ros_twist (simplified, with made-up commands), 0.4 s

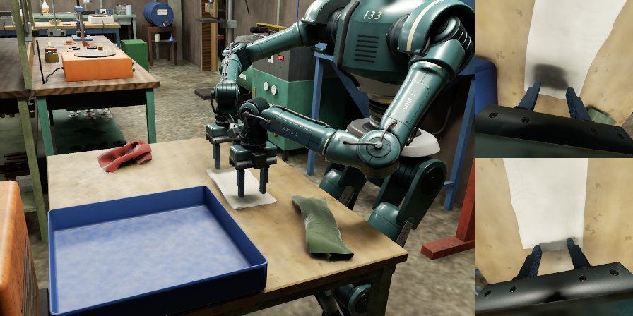R 429 -134 33, -1 -1 -100, 100 5 -1, 50. L 438 62 33, 0 1 -100, -100 0 0, 50. Base. Camera 873 958 518, -37 -85 -37, -92 40 2

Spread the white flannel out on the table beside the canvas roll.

right_twist: {linear: {x: -0.004, y: -0.017, z: 0.000}, angular: {x: 0.00, y: 0.00, z: 0.37}}
right_gripper: {position: 0.050}
left_twist: {linear: {x: 0.000, y: 0.000, z: 0.000}, angular: {x: 0.00, y: 0.00, z: 0.00}}
left_gripper: {position: 0.050}
cmd_vel: {linear: {x: 0.000, y: 0.000}, angular: {z: 0.000}}
